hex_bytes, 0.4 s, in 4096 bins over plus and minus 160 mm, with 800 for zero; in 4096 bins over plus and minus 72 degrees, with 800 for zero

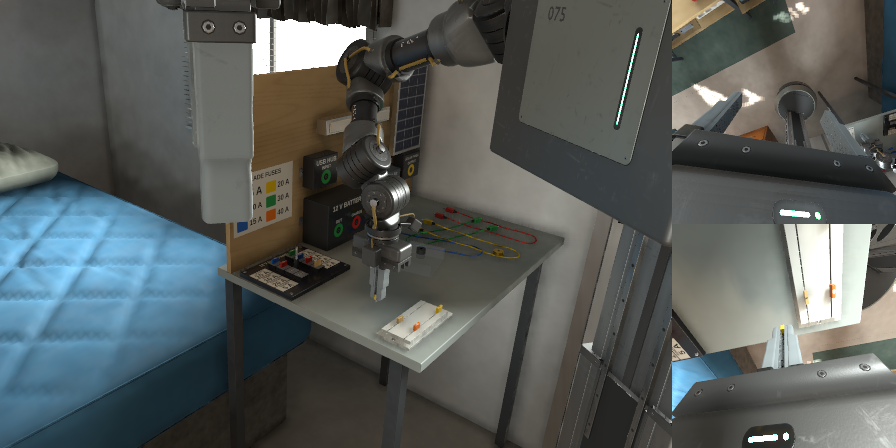R 112 574 1025, 0 100 0, 78 0 -63, 4. L -58 83 285, 0 100 0, -25 0 97, 110. Base. Camera 1453, 2 38 92, 100 -5 0

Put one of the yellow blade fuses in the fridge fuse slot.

8863917DD800800800FFF800800800800800800000800800800
